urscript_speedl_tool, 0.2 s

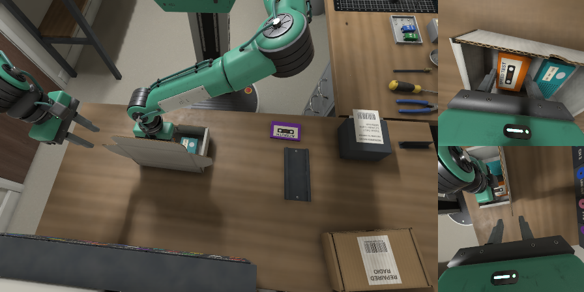R -357 540 263, 31 95 -3, -15 2 -99, 35. L -228 731 305, -2 98 -18, 99 0 -14, 63. Base. Camera 752, -5 92 39, 100 5 0

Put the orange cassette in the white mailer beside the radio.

speedl(in_tool([0.000, -0.002, -0.001, 0.00, 0.00, 0.00]), a=5) # right
rq_move(174) # right
speedl(in_tool([-0.002, -0.001, 0.005, 0.00, 0.00, 0.00]), a=5) # left
rq_move(81) # left
set_base([0.000, 0.000, 0.00])
